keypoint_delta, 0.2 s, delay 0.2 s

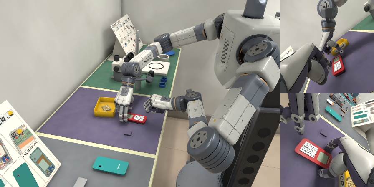R -48 646 858, 3 100 -2, -30 -1 -95, 65, tips 15 6 125, 24 86 126, 6 87 126, -10 41 61, -21 39 56. L 50 597 825, -53 83 18, 79 56 -26, 0, tips 21 -44 81, 18 -47 124, 6 -44 74, -10 -40 66, -22 -39 60. Base. Camera 665, 1 52 85, 100 -2 0

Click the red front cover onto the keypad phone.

R490438520493499500494501509t500500500i500500500m500499500r500500503l500500502 L497468502518510493517513494t501500500i500499501m500500500r500500500l500499500 B500500500
